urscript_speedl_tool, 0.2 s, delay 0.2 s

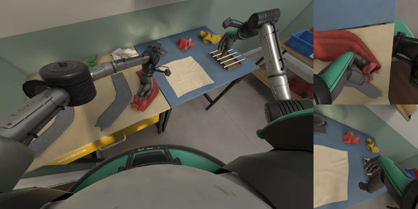R 361 370 530, 0 100 0, 12 0 99, 44, tips 16 17 124, 21 76 125, 4 76 125, -13 76 122, -28 78 109. L -81 503 301, -49 43 -76, -23 -90 -36, 14, tips 15 -31 124, 21 -61 125, 4 -59 124, -13 -61 122, -28 -64 109. Base. Head -8 57. Camera 1319, 1 88 47, 100 -1 0

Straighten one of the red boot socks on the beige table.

speedl(in_tool([0.000, 0.000, 0.000, 0.00, 0.00, 0.00]), a=5) # right
rq_move(138) # right
set_thumb([0.000, 0.000, 0.000]) # right
set_index([0.000, 0.000, 0.000]) # right
set_middle([0.000, 0.000, 0.000]) # right
set_ring([0.000, 0.000, 0.000]) # right
set_little([0.000, 0.000, 0.000]) # right
speedl(in_tool([-0.002, 0.016, -0.053, 0.23, -0.01, -0.01]), a=5) # left
rq_move(164) # left
set_thumb([0.001, 0.019, 0.000]) # left
set_index([0.000, -0.016, 0.000]) # left
set_middle([0.000, -0.032, -0.004]) # left
set_ring([0.000, -0.012, 0.000]) # left
set_little([-0.001, -0.020, 0.000]) # left
set_base([0.000, 0.000, 0.00])
set_head([0.00, 0.00])
